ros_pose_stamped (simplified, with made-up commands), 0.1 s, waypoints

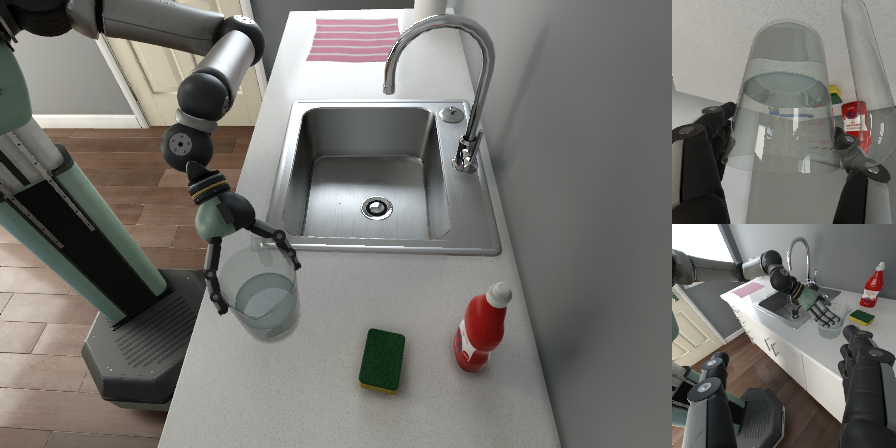R 501 -89 1247, -11 92 -36, 99 7 -12, 126, tips 0 -75 145, 23 74 147, 0 74 147, -23 74 147. L 641 248 1059, 76 -11 -65, 14 99 0, 109, tips 0 62 146, 23 -60 147, 0 -65 147, -23 -67 147. Camera 987 149 1608, -49 38 -78, 66 75 -5
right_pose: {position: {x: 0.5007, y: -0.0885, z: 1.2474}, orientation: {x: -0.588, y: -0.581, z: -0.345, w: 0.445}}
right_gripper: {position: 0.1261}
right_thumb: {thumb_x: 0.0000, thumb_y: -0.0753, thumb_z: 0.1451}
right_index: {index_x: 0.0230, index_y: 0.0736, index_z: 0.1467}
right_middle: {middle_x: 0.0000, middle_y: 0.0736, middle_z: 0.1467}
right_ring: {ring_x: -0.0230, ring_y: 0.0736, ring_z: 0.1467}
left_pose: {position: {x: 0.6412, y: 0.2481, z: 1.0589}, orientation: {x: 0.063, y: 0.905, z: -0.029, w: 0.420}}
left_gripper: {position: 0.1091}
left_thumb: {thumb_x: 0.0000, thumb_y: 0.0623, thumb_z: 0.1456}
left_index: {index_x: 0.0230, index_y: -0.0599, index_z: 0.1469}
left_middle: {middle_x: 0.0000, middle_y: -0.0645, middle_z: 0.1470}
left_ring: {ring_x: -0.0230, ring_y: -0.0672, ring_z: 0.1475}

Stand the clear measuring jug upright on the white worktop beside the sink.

right_pose: {position: {x: 0.5002, y: -0.0885, z: 1.2476}, orientation: {x: -0.587, y: -0.581, z: -0.346, w: 0.445}}
left_pose: {position: {x: 0.6451, y: 0.2306, z: 1.0489}, orientation: {x: 0.075, y: 0.902, z: -0.036, w: 0.423}}
left_gripper: {position: 0.0947}
left_thumb: {thumb_x: 0.0000, thumb_y: 0.0385, thumb_z: 0.1468}
left_index: {index_x: 0.0230, index_y: -0.0450, index_z: 0.1487}
left_middle: {middle_x: 0.0000, middle_y: -0.0527, middle_z: 0.1497}
left_ring: {ring_x: -0.0230, ring_y: -0.0591, ring_z: 0.1498}
